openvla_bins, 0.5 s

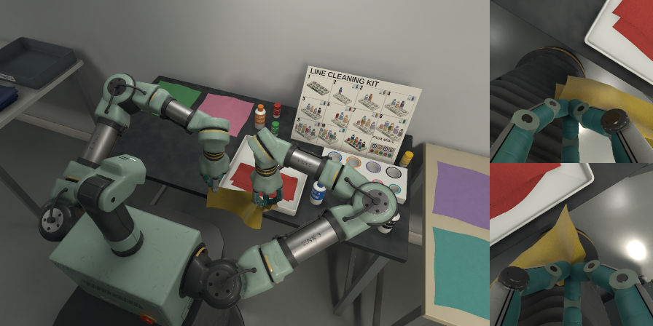R 67 115 954, 6 66 74, 16 73 -66, 0, tips 0 -9 145, 5 4 143, -6 5 143. L -99 66 997, -8 62 78, 77 -46 44, 1, tips 0 3 147, 5 -6 148, -12 -8 146. Base. Camera 946, 0 -65 -76

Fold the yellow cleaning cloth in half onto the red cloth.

141 147 140 128 128 128 1 128 128 128 128 128 128 128 128 128 141 147 139 129 128 128 18 128 128 128 128 128 128 128 128 128 128 128 128
